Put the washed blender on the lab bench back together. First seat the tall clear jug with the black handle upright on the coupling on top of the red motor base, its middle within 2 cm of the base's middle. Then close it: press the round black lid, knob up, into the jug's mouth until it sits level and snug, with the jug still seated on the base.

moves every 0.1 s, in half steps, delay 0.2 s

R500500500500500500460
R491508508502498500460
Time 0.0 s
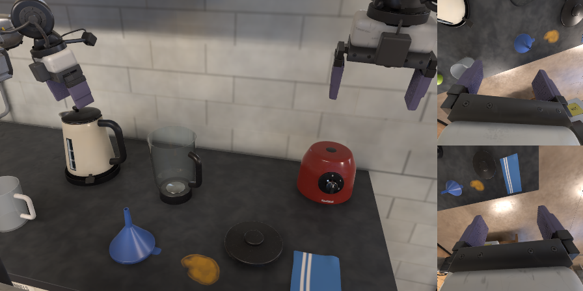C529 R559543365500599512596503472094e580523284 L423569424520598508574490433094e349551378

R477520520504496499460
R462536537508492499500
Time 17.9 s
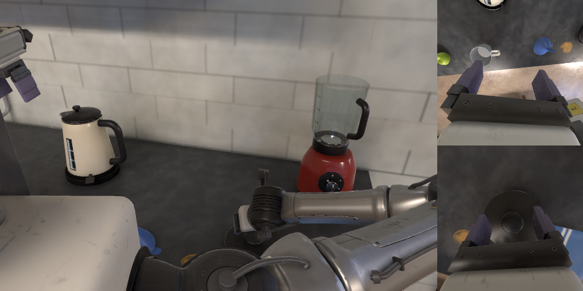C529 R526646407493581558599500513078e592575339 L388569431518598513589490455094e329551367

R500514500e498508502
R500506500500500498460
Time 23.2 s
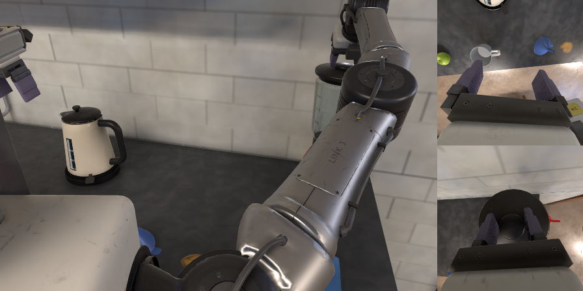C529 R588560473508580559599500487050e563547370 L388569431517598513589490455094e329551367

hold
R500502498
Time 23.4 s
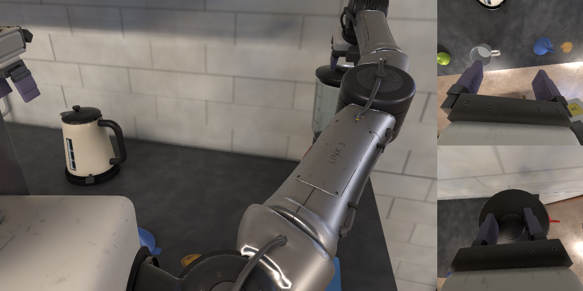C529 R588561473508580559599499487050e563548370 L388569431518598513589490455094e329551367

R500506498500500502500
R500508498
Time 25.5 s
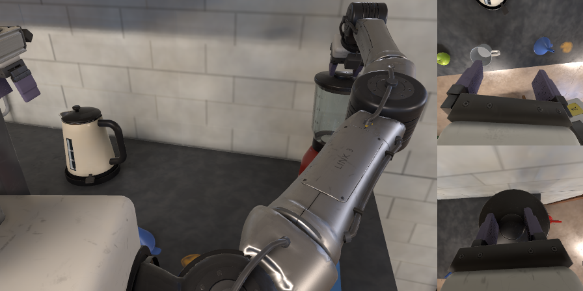C529 R588565472508580559599500487050e567550368 L388569431518598513589490455094e329551367

hold
hold
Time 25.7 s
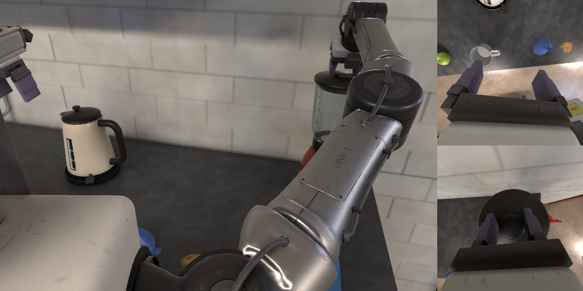C529 R588565472508581559599500487054e566550369 L388569431518598513589490455094e329551367

hold
R500496498500500500512
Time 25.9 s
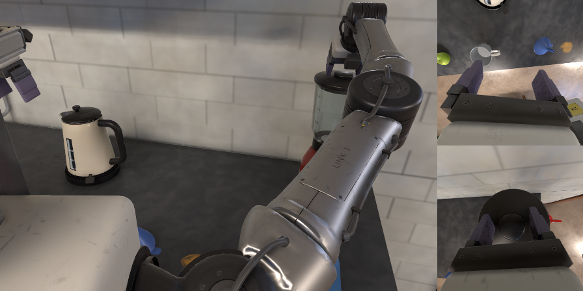C529 R588566472508581559599500487066e566550369 L388569431518598513589490455094e329551367

R498480488
R497464474
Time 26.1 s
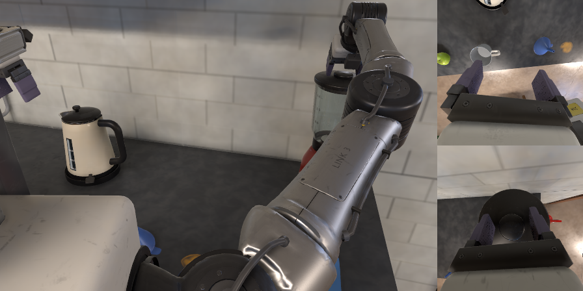C529 R588565472508581559599500487070e566550369 L388569431518598513589490455094e329551367

R495464448
R490476422
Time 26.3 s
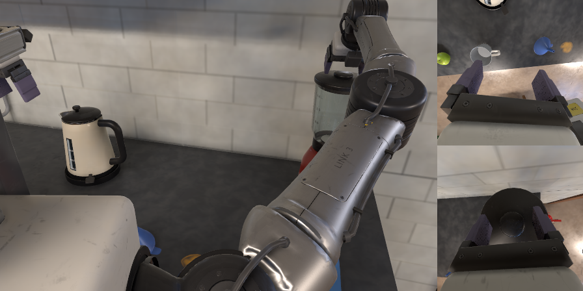C529 R588563471508581559599500487078e566549368 L388569431518598513589490455094e329551367

R488486400
R485492391
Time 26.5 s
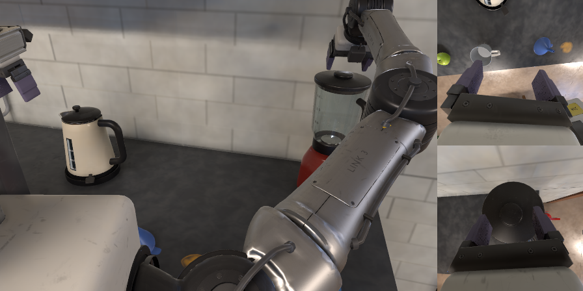C529 R587559465508580559599500487078e571548363 L388569431518598513589490455094e329551367

R485494393
R486494399
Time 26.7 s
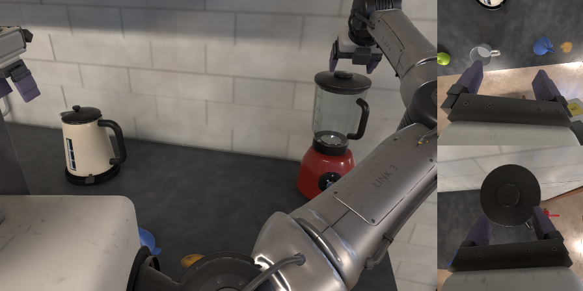C529 R586558453508580559599500487078e580548352 L388569431518598513589490455094e329551367

R490494419
R492496443
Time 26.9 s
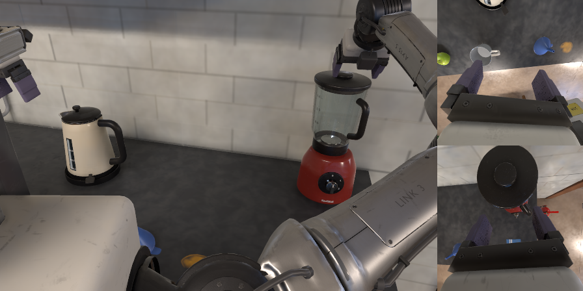C529 R584557442508580559599500487078e587551342 L388569431518598513589490455094e329551367

R494498468
hold
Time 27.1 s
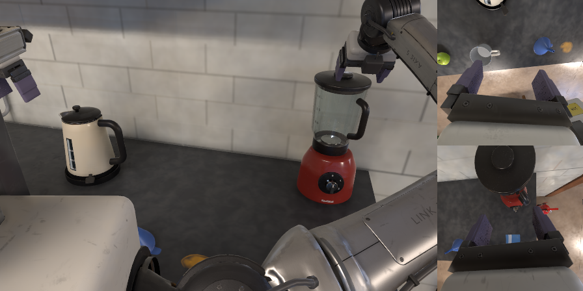C529 R583557434508580559599500487078e591553335 L388569431518598513589490455094e329551367

hold
hold
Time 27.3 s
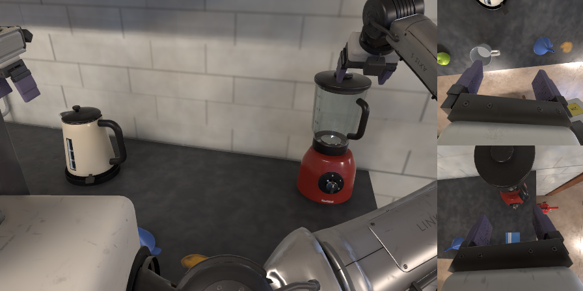C529 R583557432508580559599500487078e593554332 L388569431518598513589490455094e329551367

hold
hold
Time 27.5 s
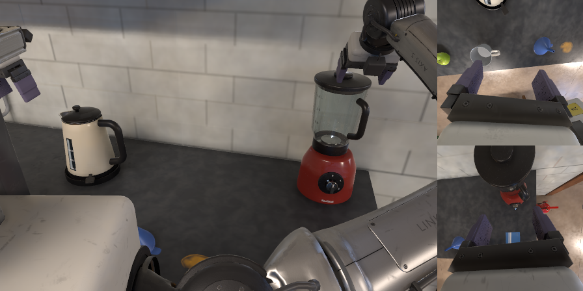C529 R583556432508581559599500487078e593554332 L388569431518598513589490455094e329551367

hold
hold
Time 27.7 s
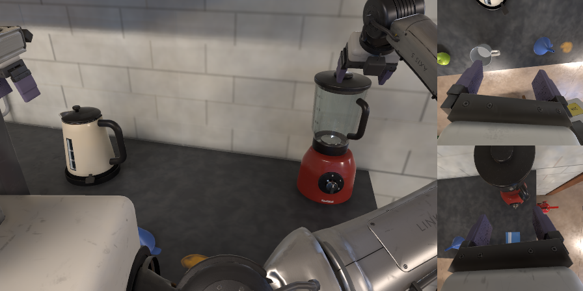C529 R583557432508581559599500487078e593554332 L388569431518598513589490455094e329551367

hold
hold
